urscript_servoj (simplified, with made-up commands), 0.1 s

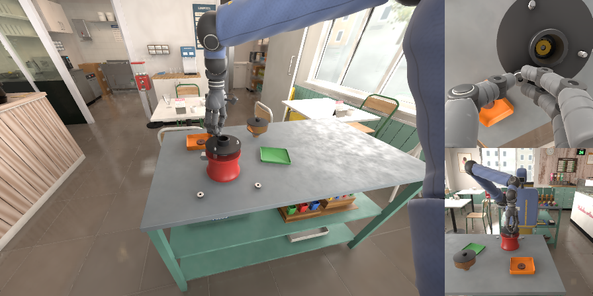R joints 134 22 -118 104 -71 36 23, 725 -64 1028, 1 0 -100, -81 58 0, 6, tips 0 -16 176, 15 12 177, -15 14 178. Torso joints 502. Camera 143 -14 1336, 82 -10 -57, -12 -99 0
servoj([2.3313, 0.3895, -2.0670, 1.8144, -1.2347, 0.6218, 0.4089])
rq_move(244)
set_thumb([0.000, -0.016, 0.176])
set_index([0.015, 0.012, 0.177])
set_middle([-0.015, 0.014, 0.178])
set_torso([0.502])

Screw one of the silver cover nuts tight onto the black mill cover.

servoj([2.3036, 0.4029, -2.0278, 1.8134, -1.2776, 0.6027, 0.8341])
rq_move(255)
set_thumb([0.000, -0.012, 0.174])
set_index([0.015, 0.011, 0.177])
set_middle([-0.015, 0.011, 0.177])
set_torso([0.501])
